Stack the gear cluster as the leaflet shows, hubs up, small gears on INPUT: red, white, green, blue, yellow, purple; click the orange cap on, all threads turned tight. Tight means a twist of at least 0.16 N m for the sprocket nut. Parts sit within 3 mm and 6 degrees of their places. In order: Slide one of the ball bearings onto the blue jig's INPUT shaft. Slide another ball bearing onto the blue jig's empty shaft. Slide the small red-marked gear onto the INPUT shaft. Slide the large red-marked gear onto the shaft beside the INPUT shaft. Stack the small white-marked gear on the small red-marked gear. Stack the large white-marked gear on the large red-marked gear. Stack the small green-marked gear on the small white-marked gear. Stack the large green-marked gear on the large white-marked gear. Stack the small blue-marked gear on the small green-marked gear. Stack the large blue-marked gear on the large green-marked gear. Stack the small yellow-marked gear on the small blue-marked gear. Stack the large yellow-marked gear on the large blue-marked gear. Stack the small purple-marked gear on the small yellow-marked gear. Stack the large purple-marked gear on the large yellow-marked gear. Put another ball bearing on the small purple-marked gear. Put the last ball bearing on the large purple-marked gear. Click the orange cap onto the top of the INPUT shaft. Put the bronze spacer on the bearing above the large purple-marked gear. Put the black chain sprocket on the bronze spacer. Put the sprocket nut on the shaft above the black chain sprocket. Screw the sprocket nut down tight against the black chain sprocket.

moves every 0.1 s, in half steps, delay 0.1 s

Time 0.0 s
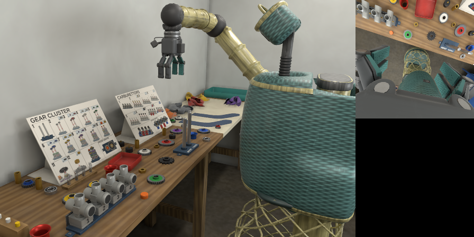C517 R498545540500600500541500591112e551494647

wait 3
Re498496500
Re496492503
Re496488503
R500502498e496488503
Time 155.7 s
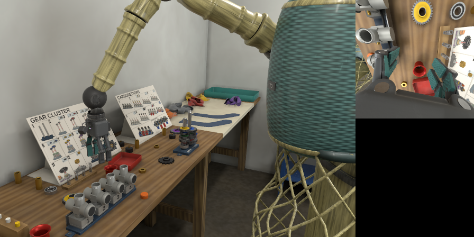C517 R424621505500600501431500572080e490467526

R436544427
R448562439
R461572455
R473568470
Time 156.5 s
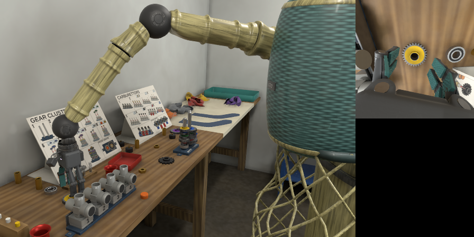C517 R408642486500600501431500572080e484496515

R500504498500500500500
R500500500
hold
R500500500
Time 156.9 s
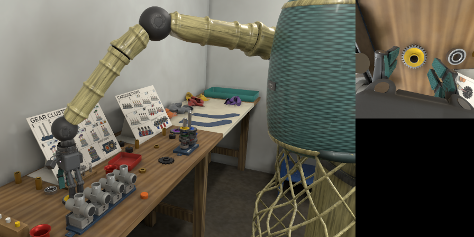C517 R408643486500600501431500572080e484497515

hold
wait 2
R500506498
R500514498
R502526498
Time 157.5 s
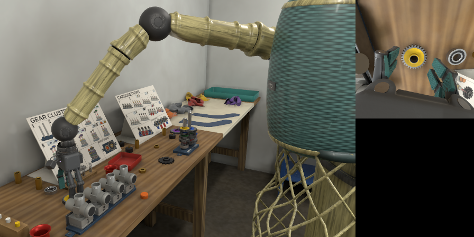C517 R408644485500600500431500572080e484499515

R500532498498500500500
R502530498
R500520500
R500510500500498500500
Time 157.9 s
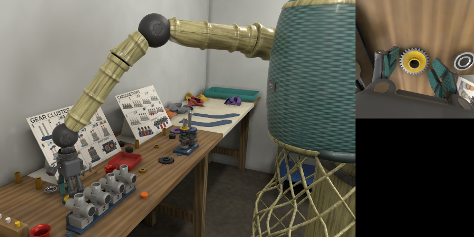C517 R408650485500600500431500572080e483504515

R502504500500496500460
R500502500500498500460
R500500500500502500460
R500500500500504500460
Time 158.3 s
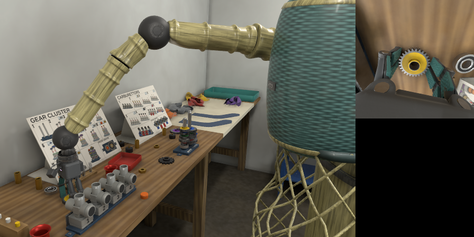C517 R408651485500600500430500571065e483505515

R500500500500502500490
R500500500500500500490
R502500500500500500490
hold
hold
R500500500
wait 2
R500488500
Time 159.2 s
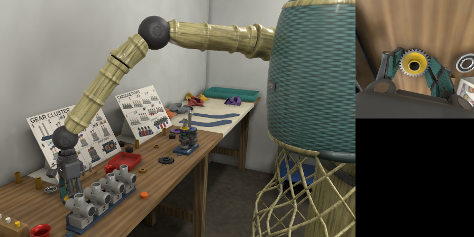C517 R408651485500600500431500572065e483505515

R502472500
R507444503500498500500
R515418506500496500500
R524402509500494500500
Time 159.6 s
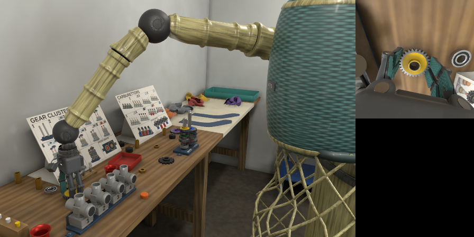C517 R409640486500600500429500571065e484494516

R530400512502492500500
R541410518502488498500
R554424522500484498500
R571446528500480498500
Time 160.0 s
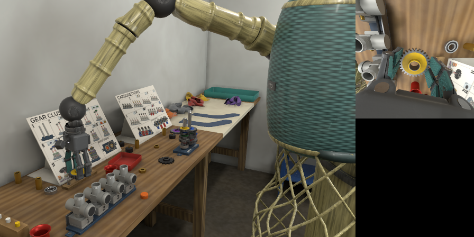C517 R418622489500600500424500564065e489472520

R584464534500478498500
R592478537500476500500
R597482538500474500500
R599484540502472498500
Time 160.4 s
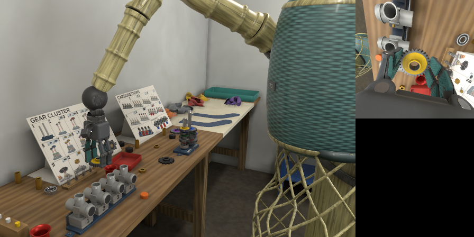C517 R437616497499600499413499550065e495457525

R599482540502474498500
R594484536500476498500
R588486535500476498500
R577488531502478498500
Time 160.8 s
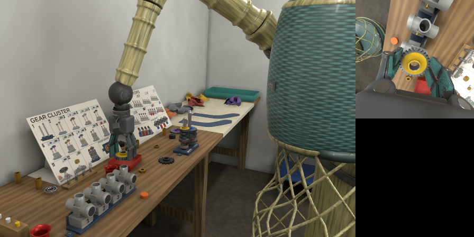C517 R458614505500600499405500532065e500446529

R567490526502482498500
R554492520500486500500
R541492514500488500500
R526494510
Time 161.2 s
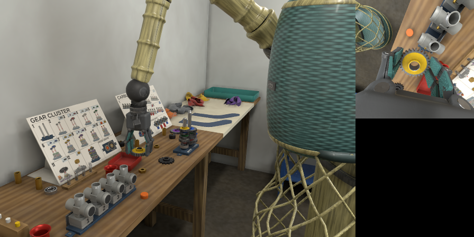C517 R470612509500600500402500521065e504441530

R515496506502496498500
R506498501
R502498500
hold
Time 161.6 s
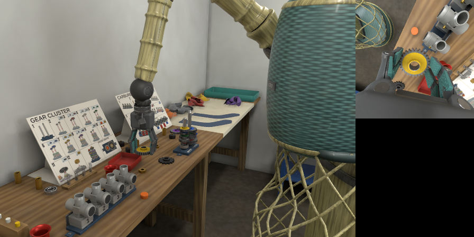C517 R472612510501600500402501519065e504440530

hold
B501500498
B504500489
B508500477
R500498502498500500500 B512500464
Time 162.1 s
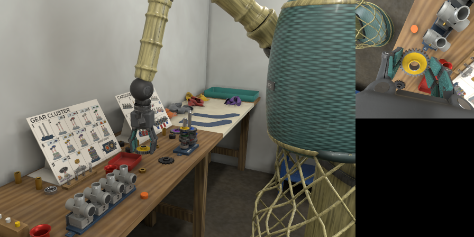C517 R471612515501600501403500522065e504440534

R501498504 B516499453
R501498504 B520499444
B523499437
R500498500 B525498430
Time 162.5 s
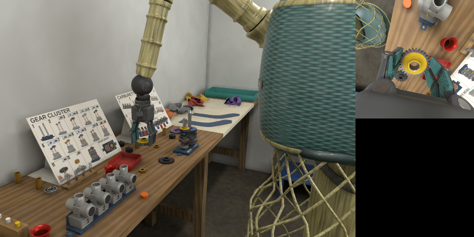C517 R469612541500600500407500538065e504440555

R500498502 B526498425
B527498425
B527498424
B526498426
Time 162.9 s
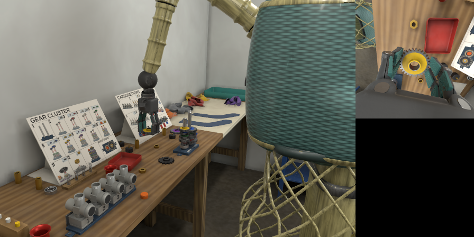C517 R472612578500600499419501558065e510440583

B525498430
B523498436
B520499444
R500498498502500500500 B516499454
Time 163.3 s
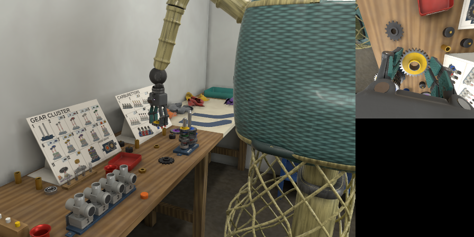C517 R482612608500600499431501573065e520440606

B513499464
R499496494 B509499475
B504500488
R497496496
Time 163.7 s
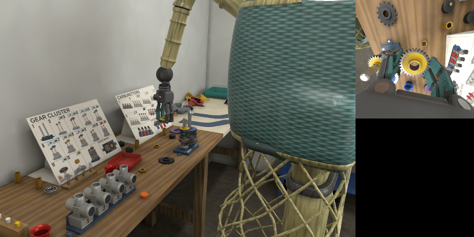C517 R487612619500600500437500578065e525440613

R499496496
hold
hold
hold
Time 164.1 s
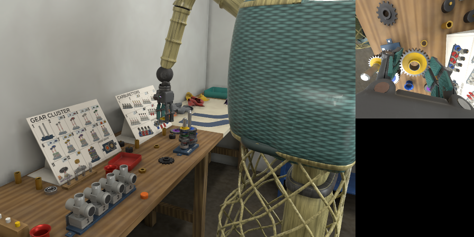C517 R487612618500600500437500578065e524440612

R508486497500498500500
R517472493500496500500
R534452487500492500500
R550438482500486500500
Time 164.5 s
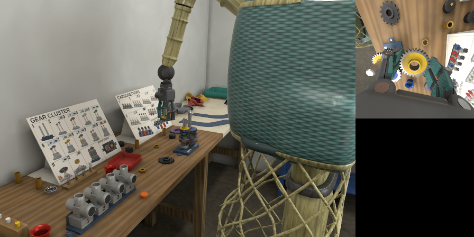C517 R491606617500600500435500576065e529435611

R567438478500482500500
R577446472500480500500
R575458473500480498500
R565470476500482498500
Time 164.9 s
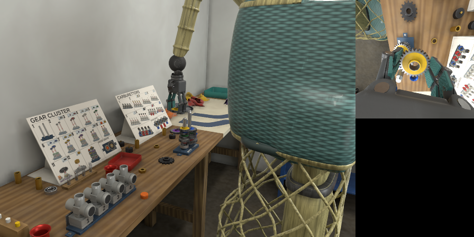C517 R506595611500600500425499566065e540422607

R552484482500486498500
R541496488500488498500
R523504492
R510508497
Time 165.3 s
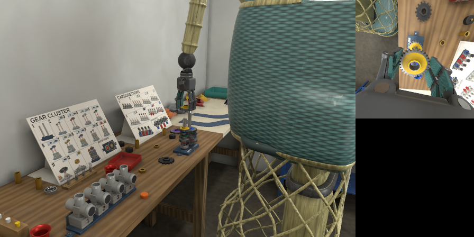C517 R515594608500600500419500559065e542419605

hold
R500502500
hold
hold
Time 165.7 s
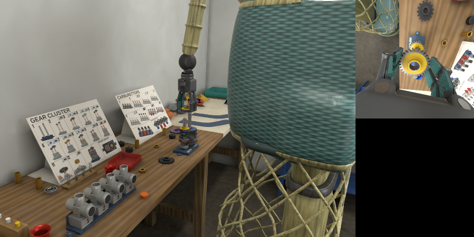C517 R516595609500600500419500559065e541420605

hold
R504498512
R508498527
R515498546498498502500
R519500558
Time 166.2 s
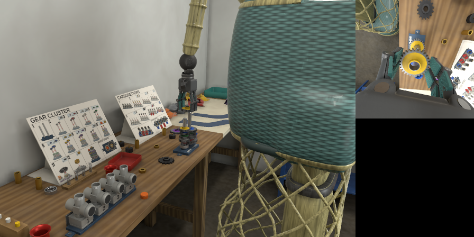C517 R517595612500600500419500559065e544420610

R517510548500500500500
R510518529
R501520508
R498518498
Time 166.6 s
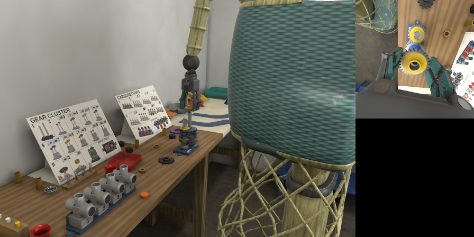C517 R520598622500600499419500558065e545423617

R500518498
R502522500
R502534500
R500550498
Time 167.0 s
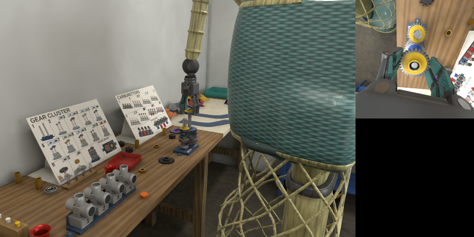C517 R520603622500600500419500558065e539428616

R500566498
R500574498
R500558498
R500534498
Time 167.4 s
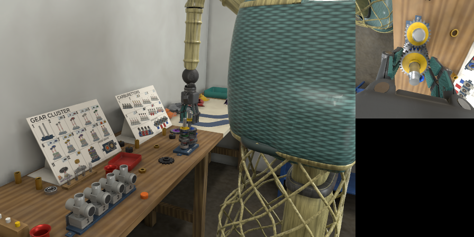C517 R520618621500600500419500559065e526441616

R500514498
R502506498500500500510
R500502498500500500508
hold
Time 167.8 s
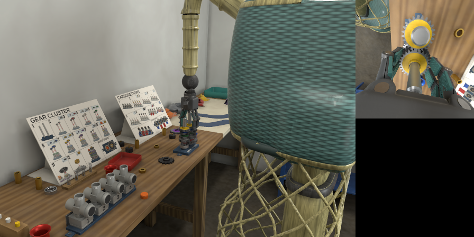C517 R520621621500600500419500558075e524444615

R500500500
hold
hold
hold
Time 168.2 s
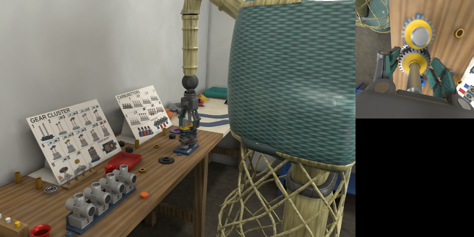C517 R520621621500600500419500558074e524444615

hold
hold
R500486500
R500470500
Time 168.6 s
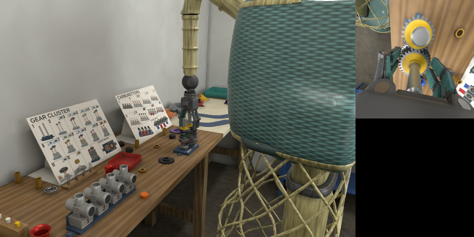C517 R519620621500600500419500558073e524443615

R500444500
R502422500
R500408500
R499410504
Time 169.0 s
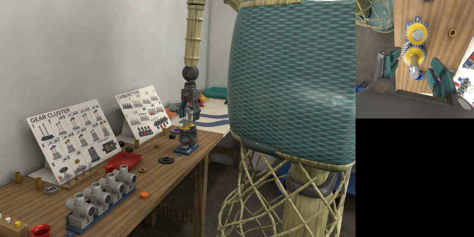C517 R519605621500600500419500558073e538429616

R494430513498504502500
R487454524496508503476
R477472548493514505500
R468482570491520507500
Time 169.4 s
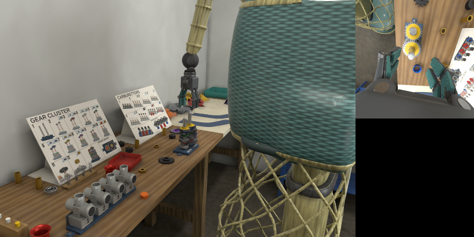C517 R517593627497600498422499563059e556421624

R462484587489526510500
R458484595489528510500
R456486598490528512500
R454486596490528514500
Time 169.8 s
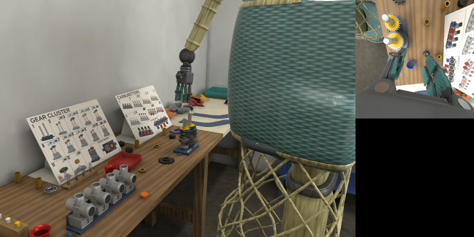C517 R508590647489599491437500577049e574428645

R454486596492530513500
R454484598492530515500
R454484596492528515500
R456484596494528515500
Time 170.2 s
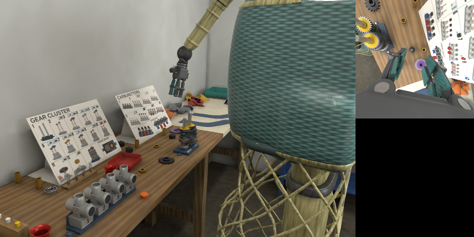C517 R498587669476596487455501589049e586438658

R454484598496530517500
R454484596496530517500
R454486596496530517500
R454484596496528517500
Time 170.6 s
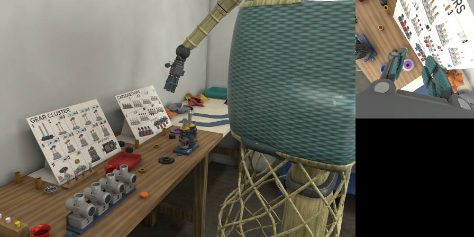C517 R489584690463592491476500597049e591447665

R454484596498528516500
R454484598501530518500
R454484596501530518500
R454484596501530518500
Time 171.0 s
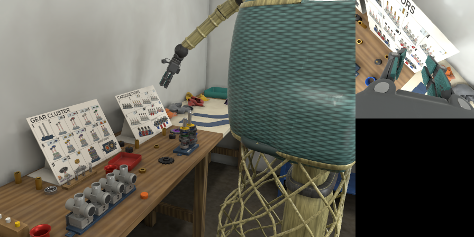C517 R479580712451587498497500600049e592456670

R454484596503530518500
R452484596504530516500
R450484597505528518500
R452488594505528518500
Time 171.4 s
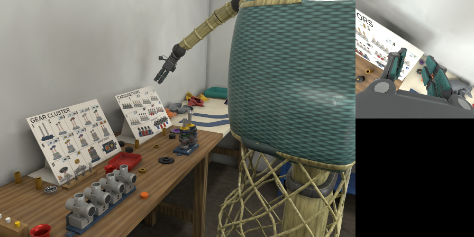C517 R469577734442581511519500598049e587464673

R455494594506530515500
R459502587506528515500
R463524566506522513500
R473548547505514509500
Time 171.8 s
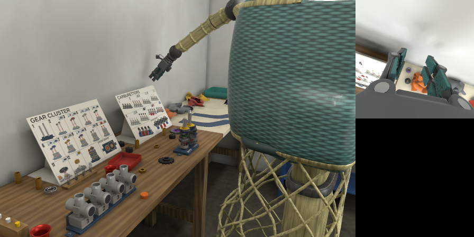C517 R461578753437574525538501593049e579474675

R485576522505508505500
R493598505
R495608497
R497610494
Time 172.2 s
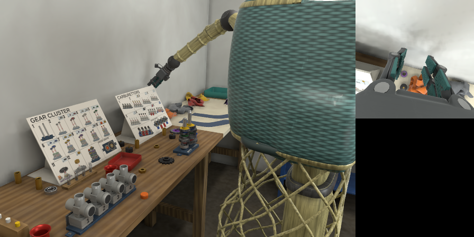C517 R460598757437572528541500591049e575490678

R497610494
R497608494
R499602494
R499592494
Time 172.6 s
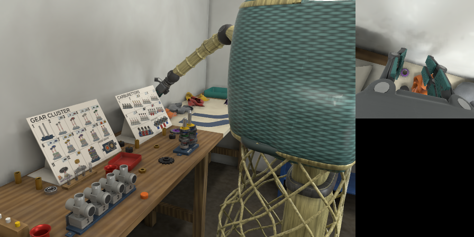C517 R459621757437572528541500591049e572509680

R499576494
R499558494
R499536496
R499518496
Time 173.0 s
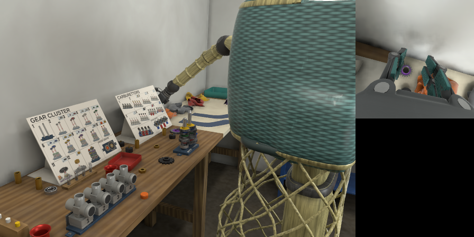C517 R460634757437572529541500591049e572521680

R498506498
R500504498
hold
hold
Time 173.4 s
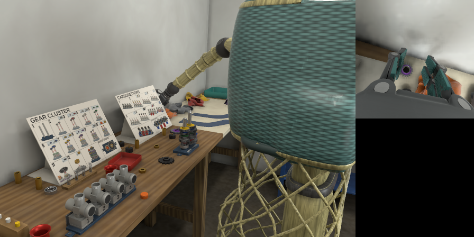C517 R459636756437572529541500591049e571523680

hold
R495506493
R490518487
R490536485498502500500
R490546487
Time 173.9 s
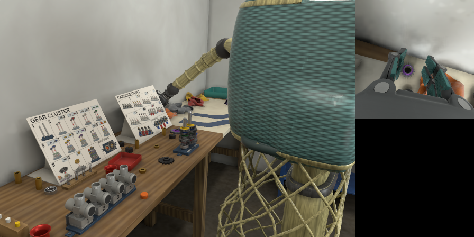C517 R458638755437572529541500591049e570526679

R495544491500500500500
R497530496
R500514498500498500500
R500504498500496500460
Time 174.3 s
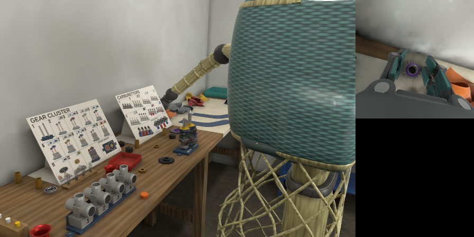C517 R457647754437572528541500591049e568533677

R500500498500498500460
R502500500502502500460
R500498500502504500490
R500498498500502500490
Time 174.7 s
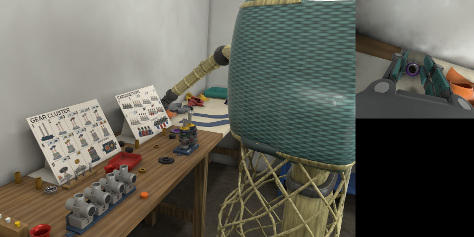C517 R457647754437572528541500591038e568533677

R500498498500500500490
hold
hold
hold
R500486498
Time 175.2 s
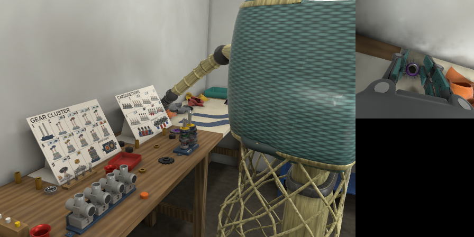C517 R457647754437572529541500591038e568533677

R502472498
R514448500
R529426502
R536408501
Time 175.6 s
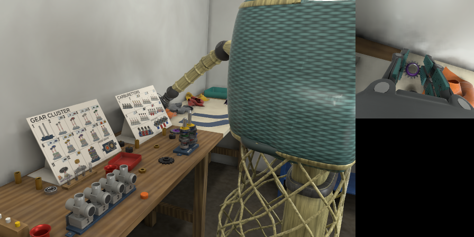C517 R460637754437572529541500591038e572522680

R538400498500502500500
R529396494500504500500
R521394489498506498500
R514392486498506498500
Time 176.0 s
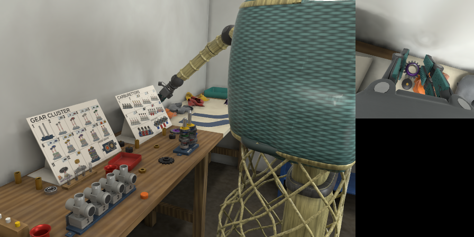C517 R467616753437572530544500590038e579499681

R510390484500506498500
R509392482500508498500
R511394482500508498500
R511404478500510500500
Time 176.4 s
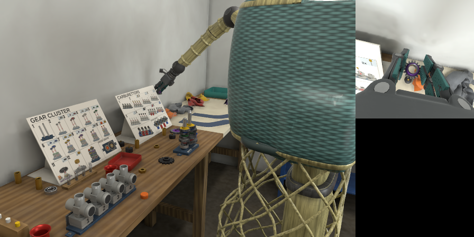C517 R469593749439572533548500587038e579475675

R514422474500512500500
R522452460500516498500
R530480447500522498500
R540510431500530498500
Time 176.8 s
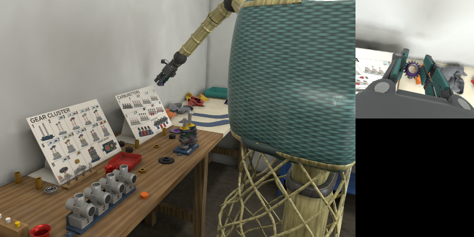C517 R474583741443572540559501581038e575457666

R547532422500536498500e425444434
R551546420502536498500e420462439
R551554422502534498500e416478442
R549556422500534498500e417490446
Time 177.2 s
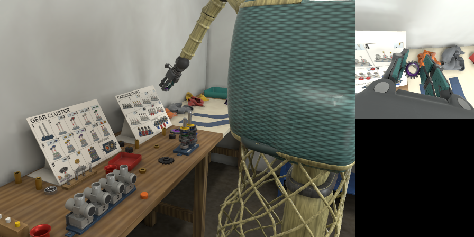C517 R485591725455572554577500564038e560448654

R549558422500536498500e417502448
R549558420500536500500e420510451
R549558420500534500500e424518455
R547554424500534498500e431520460
